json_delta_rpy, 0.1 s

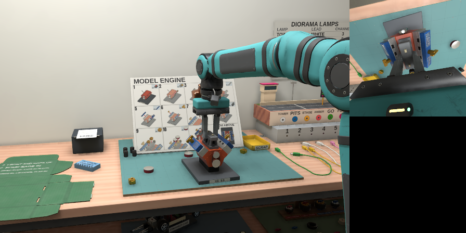R 638 338 141, 1 1 -100, -39 92 0, 25. Camera -433 289 473, 96 15 -24, 15 -99 -1

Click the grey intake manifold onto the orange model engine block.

{"arm": {"position": {"x": 0.1, "y": 0.1, "z": -0.4}, "grip": 0.14}}
